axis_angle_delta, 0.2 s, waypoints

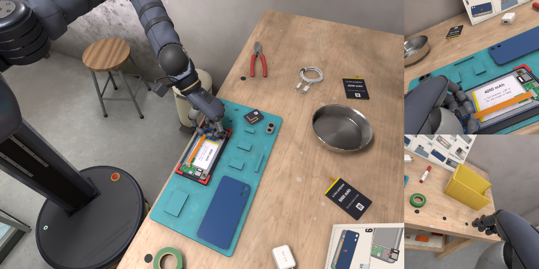R 373 13 280, 0 0 -100, 100 0 0, 96, tips 15 -12 123, 21 106 124, 4 106 125, -13 107 122, -28 104 102. L 389 458 20, 13 -27 -96, -90 -44 0, 2, tips 18 -34 106, 19 -57 108, 6 -45 67, -10 -41 59, -21 -40 54. Base. Camera 700 217 616, -45 33 -83, 66 75 -6

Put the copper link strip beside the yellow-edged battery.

right position: 0.0 0.0 0.0
left position: 0.0 0.0 0.0; gripper: 0.0; thumb: 0.0 0.0 -0.1; index: 0.0 0.1 0.0; middle: 0.0 0.0 0.0; ring: 0.0 0.0 0.0; little: 0.1 0.0 0.0
base: 0.0 0.0 0.0
